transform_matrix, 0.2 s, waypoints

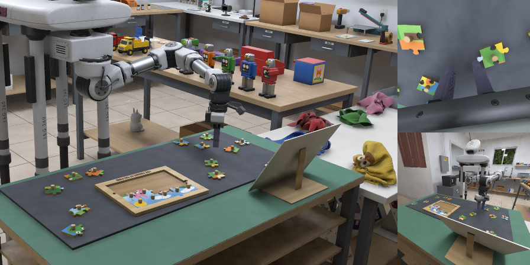R 668 207 73, 0 -1 -100, 56 -83 1, 30. Base. Camera 1732 -1289 750, -57 75 -33, 78 62 5
matrix: 0.825 0.564 0.005 0.668 0.564 -0.825 -0.011 0.207 -0.002 0.012 -1.000 0.073; gripper: 0.030
base: 0.000 0.000 0.000

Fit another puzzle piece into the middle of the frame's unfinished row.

matrix: 0.792 0.611 0.005 0.664 0.611 -0.792 -0.011 0.269 -0.003 0.012 -1.000 0.071
